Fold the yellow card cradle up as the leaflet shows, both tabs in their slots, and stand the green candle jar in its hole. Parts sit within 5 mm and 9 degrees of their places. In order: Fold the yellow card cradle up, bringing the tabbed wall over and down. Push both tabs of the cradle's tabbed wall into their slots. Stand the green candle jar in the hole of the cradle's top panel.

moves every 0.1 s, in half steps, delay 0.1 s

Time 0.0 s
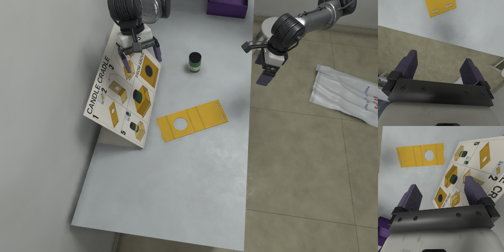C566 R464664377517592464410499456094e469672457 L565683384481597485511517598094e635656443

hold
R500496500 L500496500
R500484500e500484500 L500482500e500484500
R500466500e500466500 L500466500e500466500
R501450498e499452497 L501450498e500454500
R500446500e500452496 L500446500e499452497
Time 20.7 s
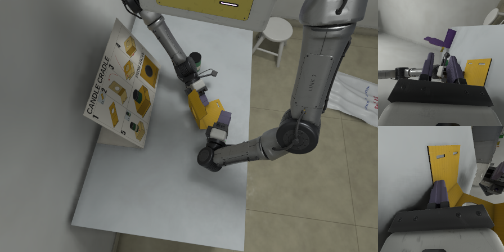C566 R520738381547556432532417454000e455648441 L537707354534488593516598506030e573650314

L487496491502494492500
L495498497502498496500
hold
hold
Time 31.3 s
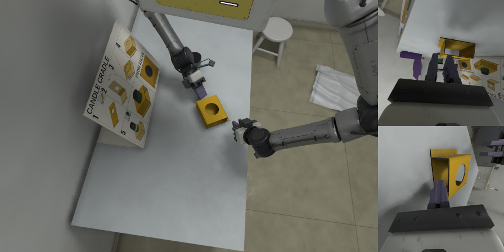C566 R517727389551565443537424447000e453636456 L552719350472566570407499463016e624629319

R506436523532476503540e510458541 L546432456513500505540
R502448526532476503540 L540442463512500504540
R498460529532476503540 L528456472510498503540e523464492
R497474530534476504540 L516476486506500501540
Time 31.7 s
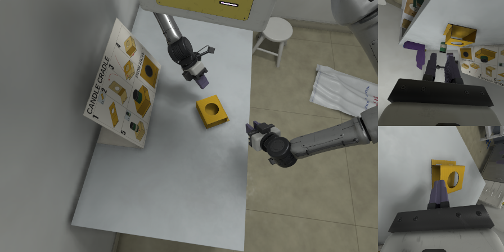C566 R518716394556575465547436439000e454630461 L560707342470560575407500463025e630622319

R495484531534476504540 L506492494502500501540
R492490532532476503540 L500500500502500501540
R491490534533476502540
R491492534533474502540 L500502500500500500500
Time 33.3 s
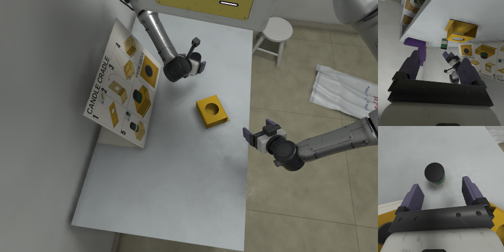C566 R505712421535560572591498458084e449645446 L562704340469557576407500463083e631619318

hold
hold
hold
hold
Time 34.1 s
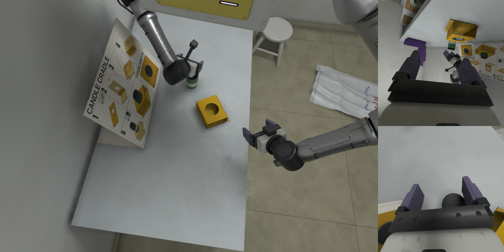C566 R504713422532557575592500460084e449645445 L562704340469557576407500463083e631619318

hold
hold
R499496481500506500500
R497492458500514500500
R497494433500522500500 L500500500
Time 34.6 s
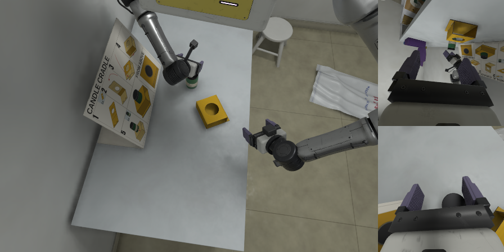C566 R504713421533557575591500459084e450645445 L562704340469557576407500463083e631619318

R499500429500524500500
R505518457500518500500
R512536495
R513546518
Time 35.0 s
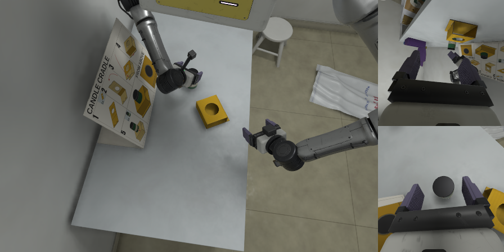C566 R504714409544557569584500446084e453648441 L562704340469557576407500463083e631619318

R514542521498500499488
R511536517
R509528514
hold
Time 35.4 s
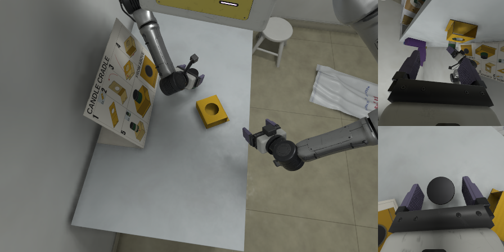C566 R506722412545557569584500446084e454649440 L562704340469557576407500463083e631619318

R501504503
hold
R500500500500500500460
R500500500500500500460
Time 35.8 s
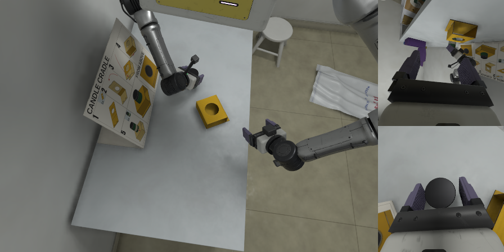C566 R507724413545558569584500446072e454649439 L562704340469557576407500463083e631619318

R500500500500500500460
R500500500500500500460
R500500500500500500490
R500500500500500500490
R500500500500500500490
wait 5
R501476498
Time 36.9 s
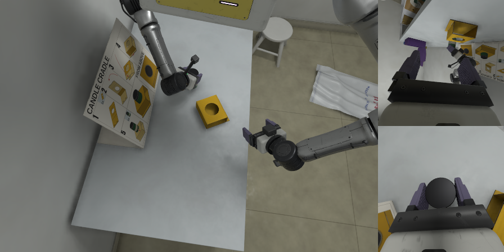C566 R507724413545558569584500446056e454649439 L562704340469557576407500463083e631619318

R503448495500504500500
R514422478500510500500
R524416459502518501500
R536434440501528498500
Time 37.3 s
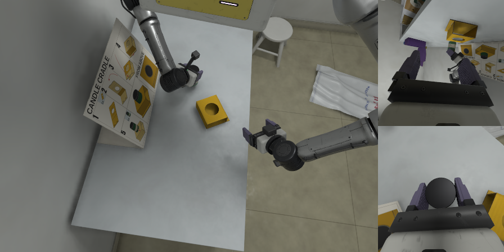C566 R508712410548558566581500442056e456646444 L562704341469557576407500463083e631619318

R538466437501536498500
R537488438501542498500
R535496439500542500500
R536498437500542500500
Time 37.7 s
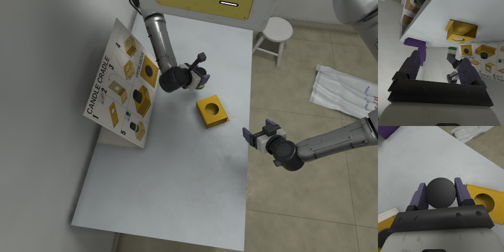C566 R515706399561557554566500425056e462645444 L562704340469557576407500463083e631619318

R535500435500540500500
R539506426500540500500
R543510419500536500500
R540512424500528500500
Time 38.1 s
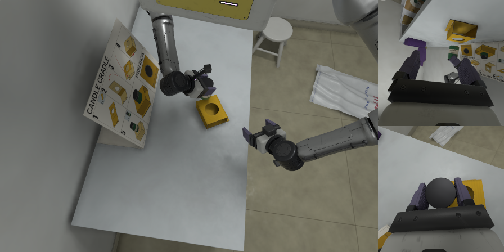C566 R522706385574557535542500409056e472645441 L562704341469557576407500463083e631619318

R532512440499518502500
R518508466e508512477
hold
R498500499
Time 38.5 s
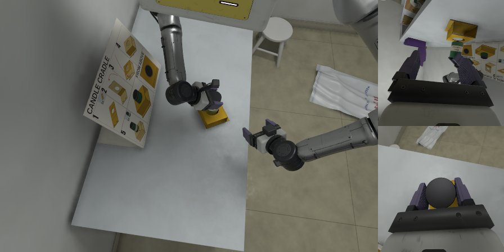C566 R529709372578558524529500404056e478648434 L562704340469557576407500463083e631619318

hold
hold
R500506500
R498512499
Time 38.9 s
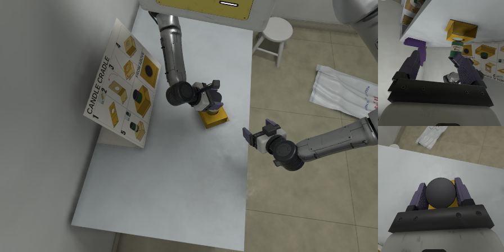C566 R529709372578558524529500404056e478648434 L562704340469557576407500463083e631619318

R498516499
R498514499
R500514500
R500516500
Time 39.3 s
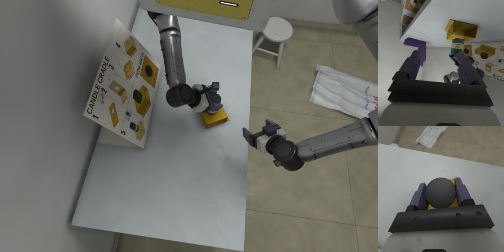C566 R529712372578558524529500404056e478649433 L562704340469557576407500463083e631619318

R500526500
R500532500
R500536500
R500534500
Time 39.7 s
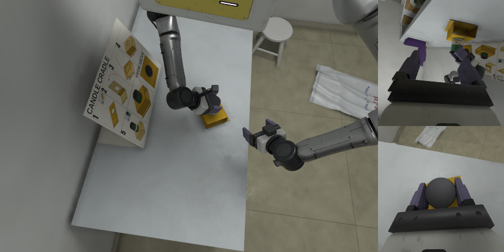C566 R529717372578558524529500404056e477650431 L562704340469557576407500463083e631619318

R498528499
R498518499
R500508500
hold
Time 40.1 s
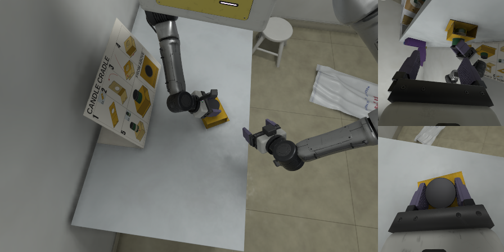C566 R529723372578558524529500404056e477652428 L562704340469557576407500463083e631619318

hold
R500502500500500500524
hold
hold
hold
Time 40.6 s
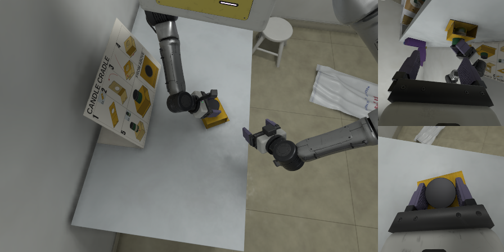C566 R529723372578558524529500404063e477652428 L562704340469557576407500463083e631619318

hold
hold
R496496500
R484488496
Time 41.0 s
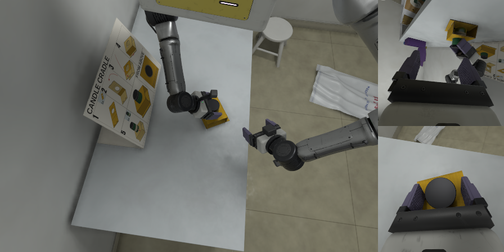C566 R529723372578558524529500404080e477652428 L562704340469557576407500463083e631619318

R471478491
R461470488
R455458487
R451448485
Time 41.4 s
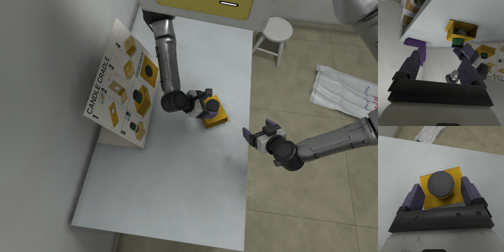C566 R523718370578558524529500404080e474652429 L562704340469557576407500463083e631619318

R454438485
R456432485
R461434488
R467444489
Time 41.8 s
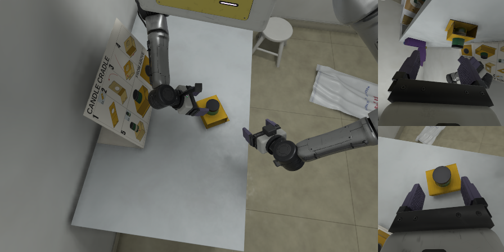C566 R512704367578558523529500404080e469651434 L562704340469557576407500463083e631619318

R479462493501500498500
hold
hold
hold
